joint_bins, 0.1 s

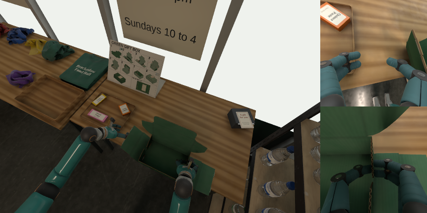R joints 31 -6 -3 97 -9 -78 98, 579 -120 40, 66 5 -75, 6 -100 -1, 0, tips 0 -9 129, 12 6 131, -12 6 128. L joints 29 30 0 97 40 -75 98, 576 283 58, 60 -26 -76, -15 -97 21, 55, tips 0 37 135, 12 -36 135, -12 -35 135. Torso joints 484. Base. Camera 312 -70 904, 51 23 -83, 44 -90 2

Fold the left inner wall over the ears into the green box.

128 128 128 128 128 128 128 1 128 128 128 128 128 128 128 128 128 131 127 129 128 134 126 127 112 128 128 128 128 128 128 128 128 128 128 128 128 128
